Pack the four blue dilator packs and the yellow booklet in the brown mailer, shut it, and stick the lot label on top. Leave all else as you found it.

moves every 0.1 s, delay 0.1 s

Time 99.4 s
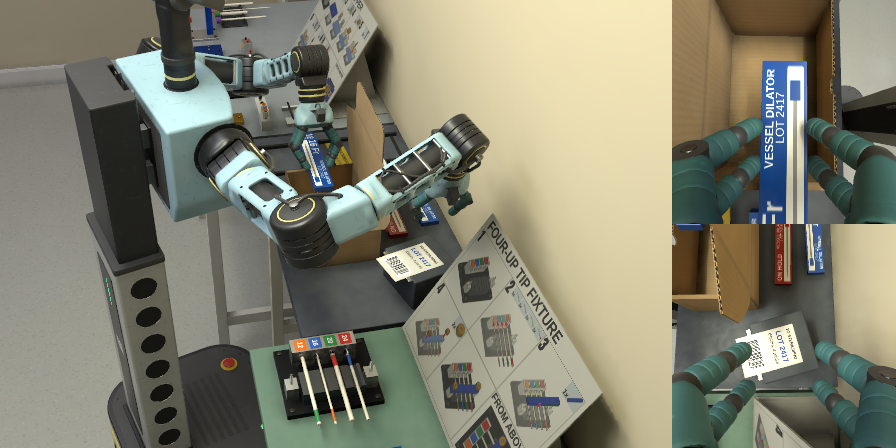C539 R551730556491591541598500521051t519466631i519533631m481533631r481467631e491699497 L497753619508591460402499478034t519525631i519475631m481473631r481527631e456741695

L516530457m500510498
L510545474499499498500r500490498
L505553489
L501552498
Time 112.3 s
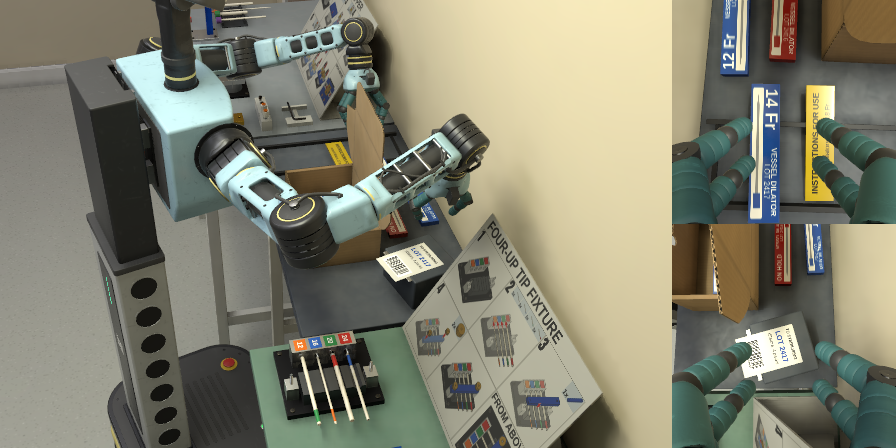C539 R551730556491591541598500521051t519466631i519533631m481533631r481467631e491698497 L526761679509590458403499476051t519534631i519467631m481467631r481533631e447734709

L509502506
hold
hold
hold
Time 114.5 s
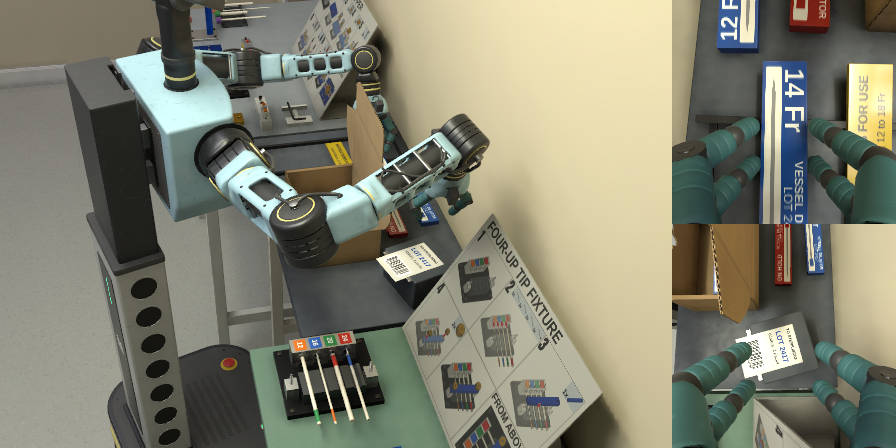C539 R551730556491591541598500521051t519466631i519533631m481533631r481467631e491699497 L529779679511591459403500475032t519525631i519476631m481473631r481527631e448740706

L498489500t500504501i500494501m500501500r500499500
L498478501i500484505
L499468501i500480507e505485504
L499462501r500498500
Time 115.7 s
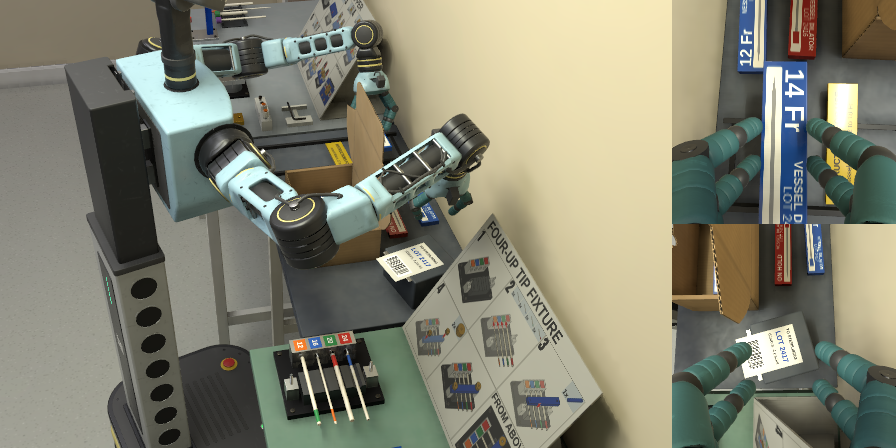C539 R551730556491591541598500521051t519466631i519533631m481533631r481467631e491699497 L529763679511591459403500475035t519526631i519475631m481473632r481527631e450734708

hold
L491499499m500506499
L478499497
L462498494m500507498r500493498
L448498491
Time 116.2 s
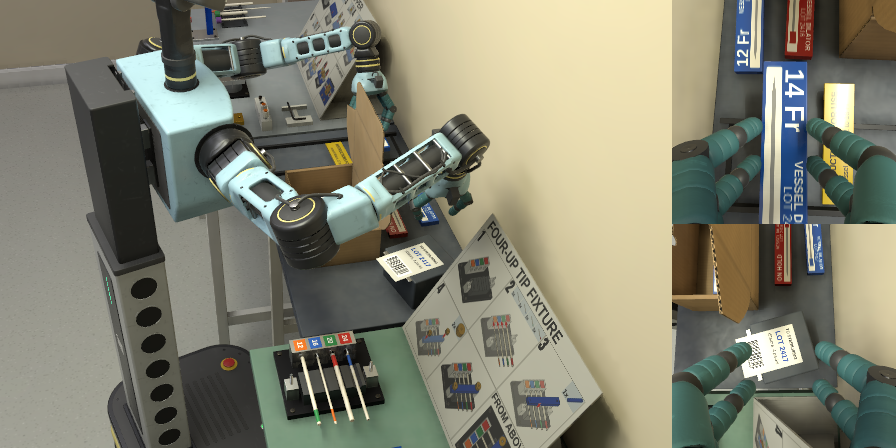C539 R551730556491591542598500521051t519466631i519533631m481533631r481467631e491699497 L526763678511591459403500475035t519526631i519475631m481473632r481527631e445736711

L440495487
L437492481m500507498r500492498
L441487473499501501500m500508498e467504515
L449481464
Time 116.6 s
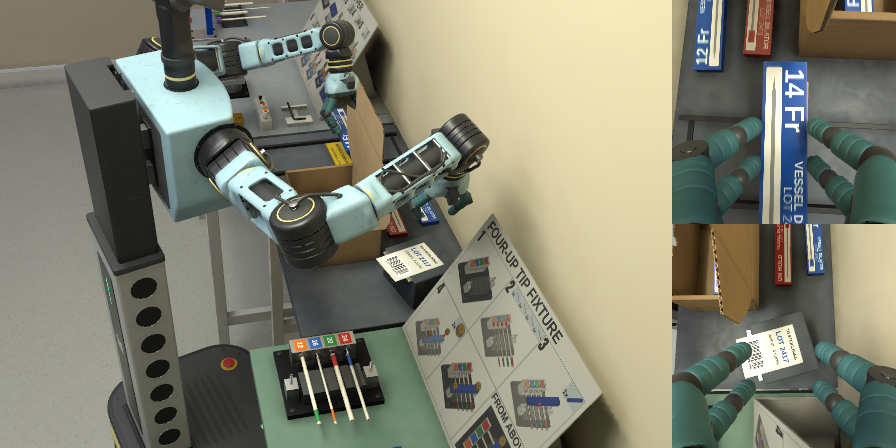C539 R550730556491591542598500521051t519466631i519533631m481533631r481467631e491699497 L507761674512591460403501475035t519526631i519475631m481473631r481527631e431740717

L458475456
L466473449r500491498
L475474444m500509498
L483478440
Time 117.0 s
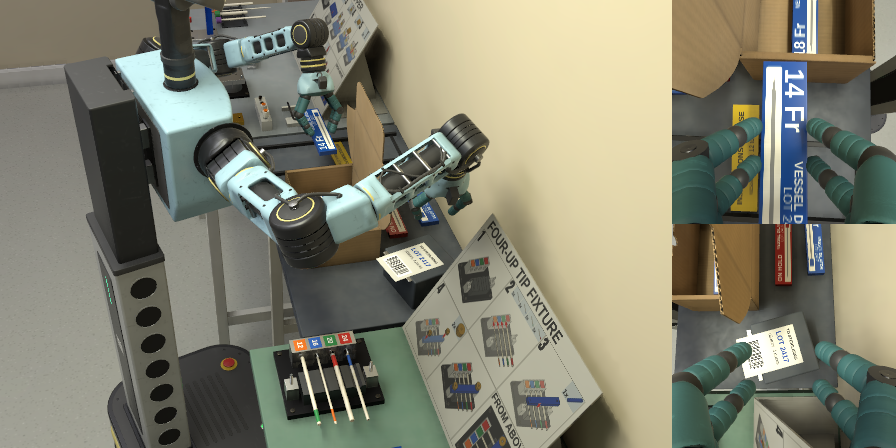C539 R550730556491591541598500521051t519466631i519533631m481533631r481467631e491699497 L494753659511591459403501475035t519526631i519475631m481473631r481527631e432739718

L493483436499501501500
L502489435
L510494434m500510498r500490498
L515499435499501500500
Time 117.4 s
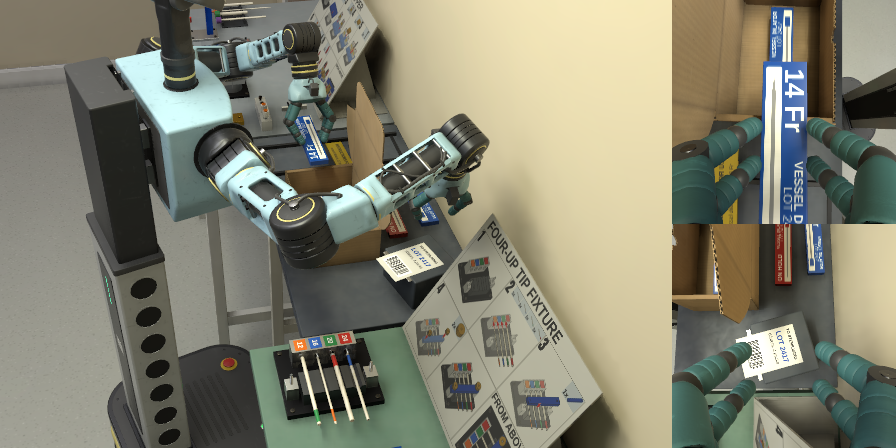C539 R550730556491591541598500521051t519466631i519533631m481533631r481467631e491699497 L492748638510591459403500476035t519526631i519475631m481473631r481527631e446738709

L518506437
L519515440
L518528446m500511498r500489498
L515540455
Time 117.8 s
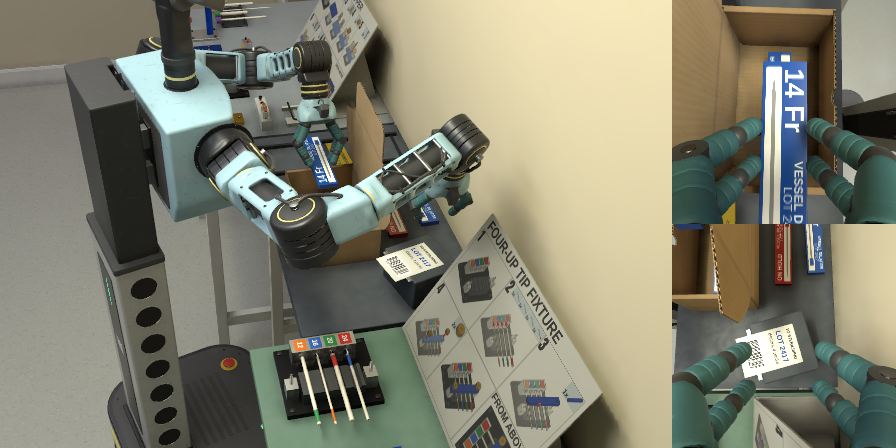C539 R551730556491591541598500521051t519466631i519533631m481533631r481467631e491699497 L498751617509591459403499477035t519526631i519475631m481473631r481527631e458738695

L511547467
L507547479m500511497
L503541489
L501533495m500512497
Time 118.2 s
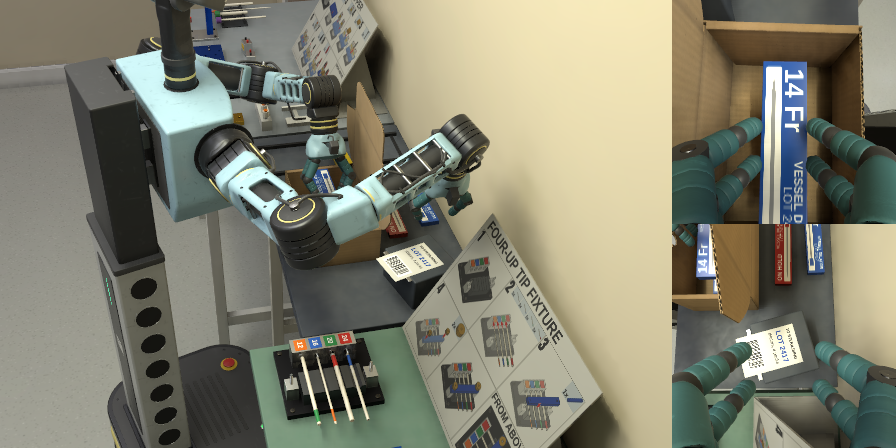C539 R551730556491591541598500521051t519466631i519533631m481533631r481467631e491699497 L502764607509591459403499477035t519526631i519475631m481473631r481527631e459742690

L500523498r500488498
L499512499500500499500
L499505500t500509500i500490500m500501498r500498499
Lm500500498r500500498
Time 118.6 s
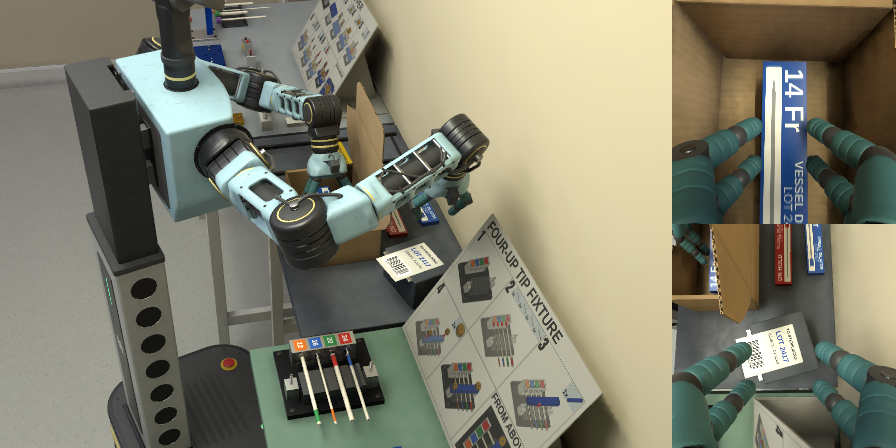C539 R550730556491591541598500521051t519466631i519533631m481533631r481467631e491699497 L502773605510591459403500477035t519526631i519474631m481474631r481527632e457746689

Lt500508500m500498499r500502499
Lm500498499r500502499
Lm500497500r500503499
Lm500495501r500505500
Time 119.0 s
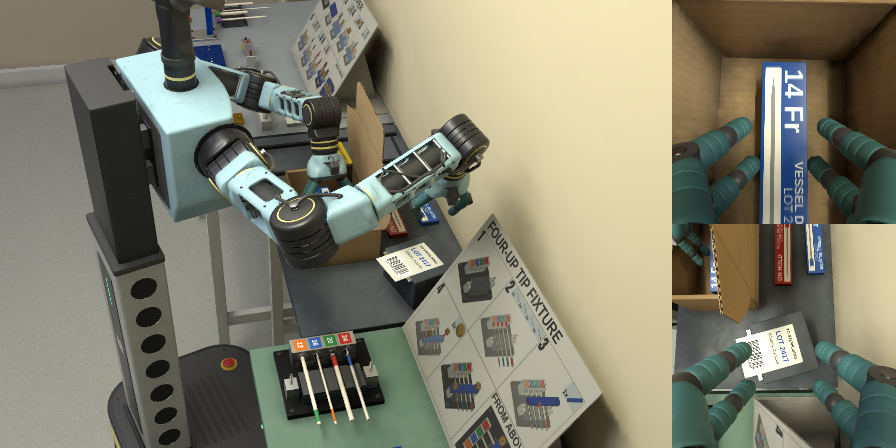C539 R550730556491591541598500521051t519466631i519533631m481533631r481467631e491699497 L502774605510591459403500477053t519535631i519465631m481471630r481529631e457746689

Lm500495501r500505501
Lr500504501
Lm500497500
Lm500498500
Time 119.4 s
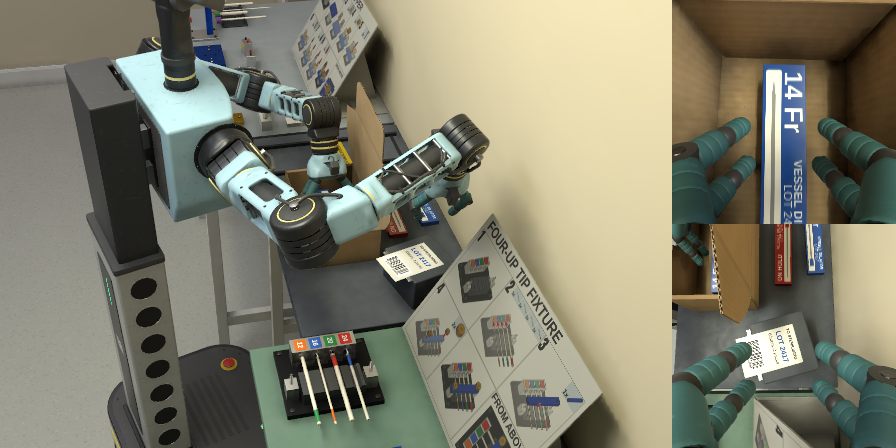C539 R550730556491591541598500521051t519466631i519533631m481533631r481467631e491699497 L502774605510591459403500477054t519535631i519465631m481465631r481534631e457746689

Lr500501500
hold
L498497501
L497485504
L496472510
L492462524499500500500
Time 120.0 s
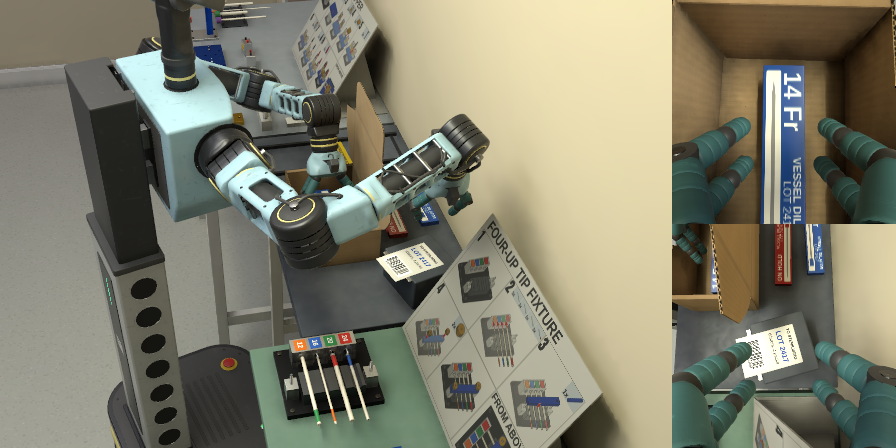C539 R550730556491591541598500521051t519466631i519533631m481533631r481467631e491699497 L502771606510591459403500477054t519535631i519465631m481465631r481535631e457746689

L487459539498499500500
L482464553497499499500
L479473561497499499500t500506500i500494500m500494500r500506500
L478483566497499500500t500507500i500493500m500492500r500508500
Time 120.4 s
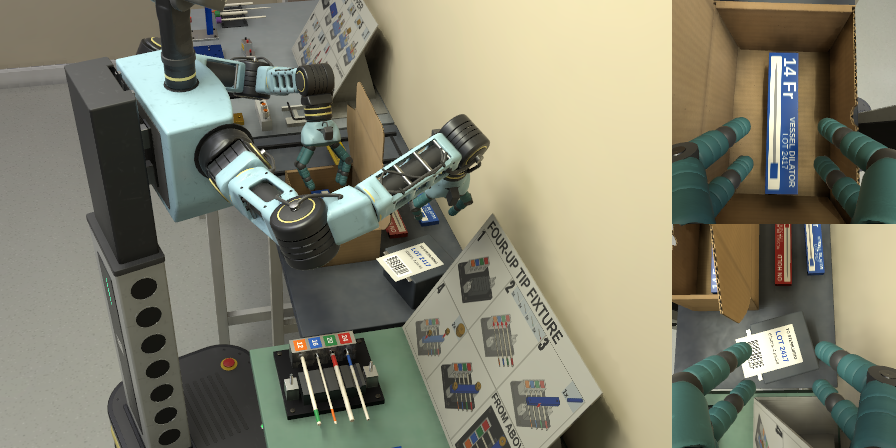C539 R550730556491591542598500521051t519466631i519533631m481533631r481467631e491699497 L498758621512589456403501475056t519536631i519464631m481464631r481535631e451742701

L479489568497499500500i500493500e452497544
L482493570497499500500t500503500m500496500
L487497571496499500500
L497501570496499500500
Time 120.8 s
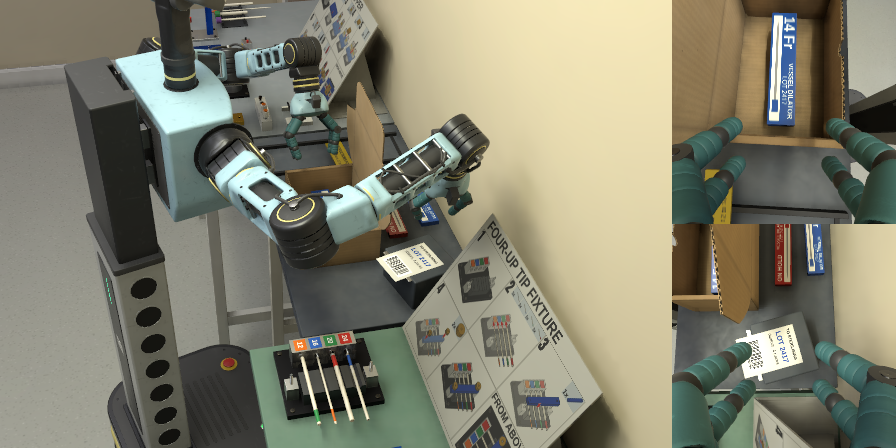C539 R550730556491590542598500521051t519466631i519533631m481533631r481467631e491699497 L492755644513587452403500474068t519542631i519458631m481458631r481542631e434742715

L510505568495500499500
L528510558495500499500
L544515546495500499500
L557518530495500499500
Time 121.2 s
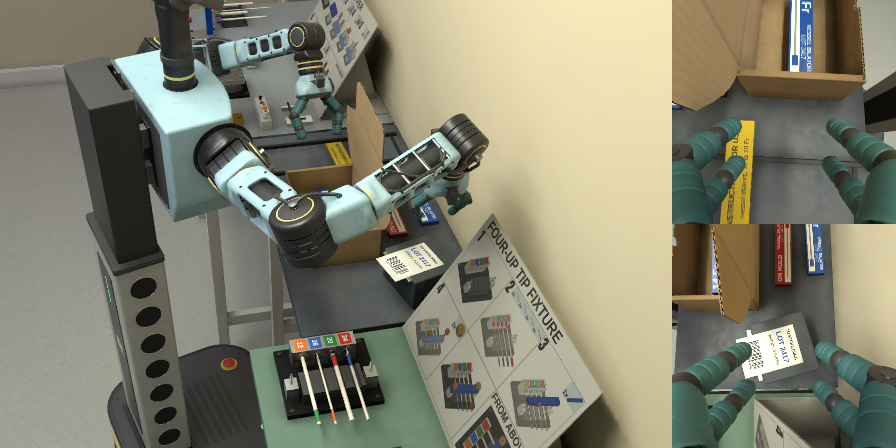C539 R550730556491591541598500521051t519466631i519533631m481533631r481467631e491699497 L499757664514584447403499474069t519542631i519458631m481458631r481542631e426741719

L564519517496500499500
L566518503496500498500
L565516490497500498500
L558510473
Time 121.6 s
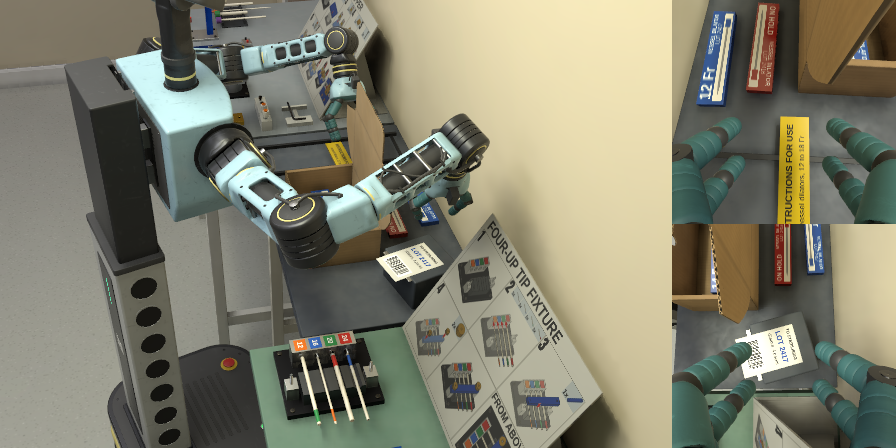C539 R551730556491591541598500521051t519466631i519533631m481533631r481467631e491699497 L521763667513580442403498475069t519542631i519457631m481458631r481542631e441741711

L550504458500499498500
L543499446
L539497441
L535496440
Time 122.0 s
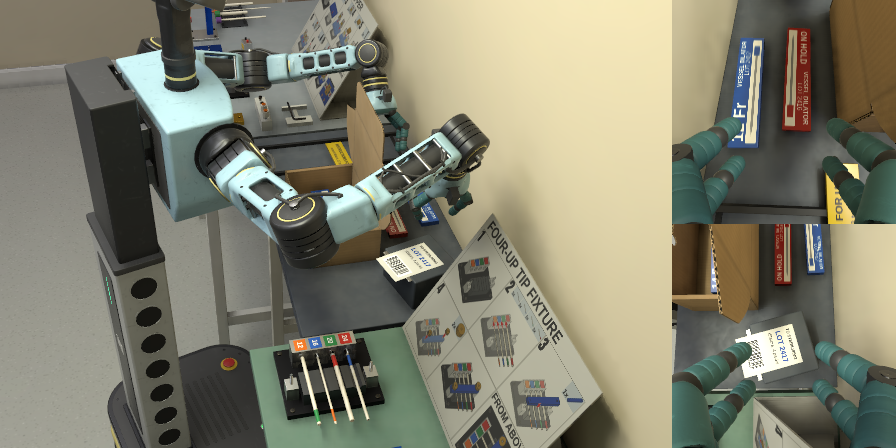C539 R551730556491591541598500521051t519466631i519533631m481533631r481467631e491699497 L537764651514580441403498475069t519542631i519457631m481458631r481542631e456738698

L532495443
L526496453
L519497465
L511498480500499498500
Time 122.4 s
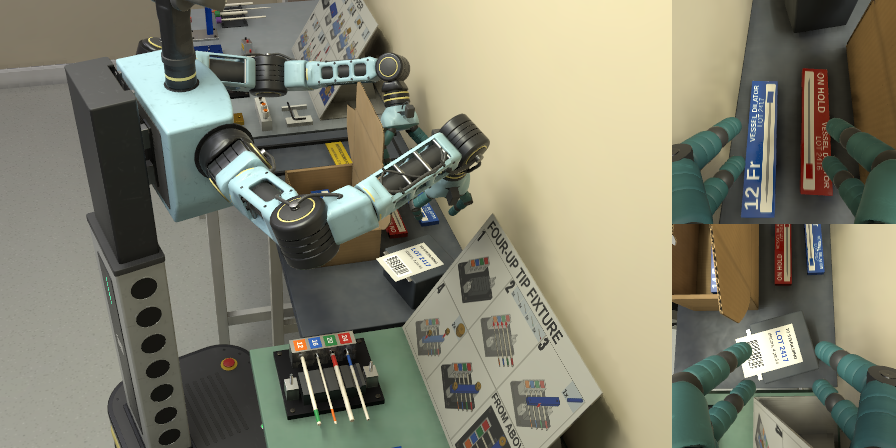C539 R551730556491591541598500521051t519466631i519533631m481533631r481467631e491699497 L546763636514580442403499475069t519542631i519457631m481458631r481542631e464734687

hold
hold
hold
hold
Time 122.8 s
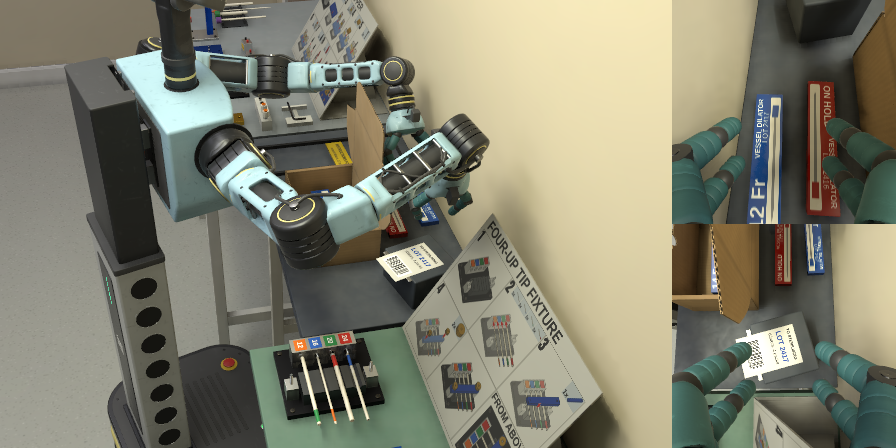C539 R550730556491591541598500521051t519466631i519533631m481533631r481467631e491699497 L548762632516580442403500474069t519542631i519457631m481458631r481542631e466733682

hold
L502510500500501495500t500497500i500505500m500505500r500495500
L506521501500501491500t500486499i500521498m500521498r500479498e495510503
L508533502500501490500t500496500i500506500m500506500r500494500
L507537502499501492500t500484498i500523496m500524496r500477496
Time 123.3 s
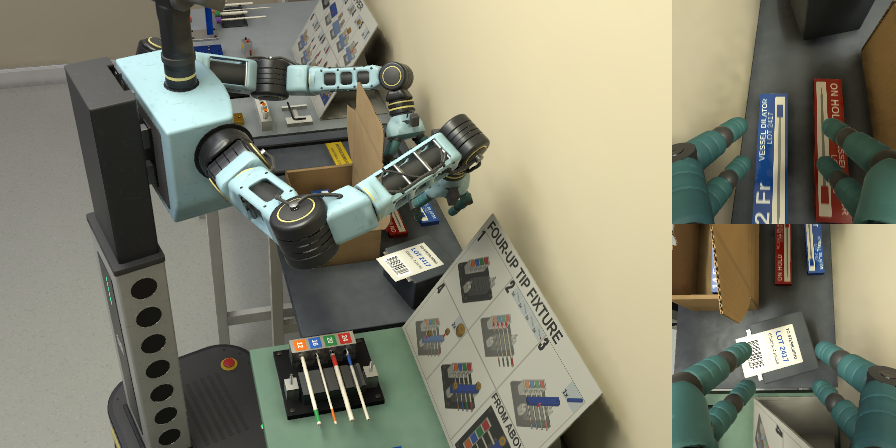C539 R550730556491591541598500521051t519466631i519533631m481533631r481467631e491698497 L550768632521578442403507475048t519533631i519469631m481469630r481531631e465735683

L504534502t500504501i500493501m500493501r500507501
L502528501
L500519500499500503500i500487501r500513501
L498511500499500506500t500504500
